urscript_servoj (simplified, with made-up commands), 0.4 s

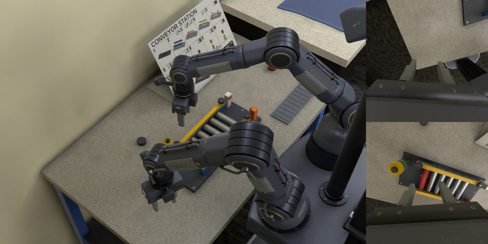R joints -47 60 -26 68 6 66 5, 509 82 215, 0 0 -100, 40 -91 0, 54. L joints 12 7 -14 117 -22 49 -33, 336 377 216, 0 0 -100, -36 -93 0, 48. Torso joints 581. Base. Camera -192 850 1447, 43 -47 -77, -76 -65 -3
right: servoj([-0.8290, 1.0422, -0.4520, 1.1884, 0.1039, 1.1502, 0.0841])
right: rq_move(131)
left: servoj([0.2051, 0.1271, -0.2462, 2.0375, -0.3799, 0.8547, -0.5844])
left: rq_move(144)
set_torso([0.581])
set_base([0.000, 0.000, 0.0000])

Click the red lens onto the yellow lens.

right: servoj([-0.7138, 0.9129, -0.4733, 1.4280, 0.0569, 0.9969, -0.0652])
left: servoj([0.2061, 0.1274, -0.2470, 2.0380, -0.3800, 0.8532, -0.5853])
